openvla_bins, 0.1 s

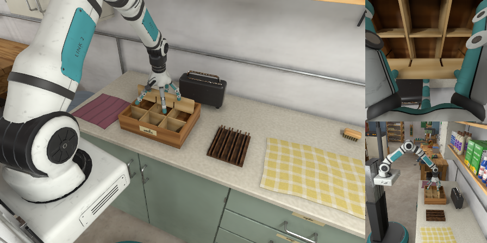R -102 -116 1006, -1 70 71, -20 -70 69, 150, tips 0 -119 127, 112 -37 129, 48 69 146, -27 37 150, -80 -24 146. Base. Camera 717, 2 -76 -64

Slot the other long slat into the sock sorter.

129 130 129 128 126 130 217 128 128 128 128 128 128 128 128 128 128 128 128 128 128 128 128 128 128
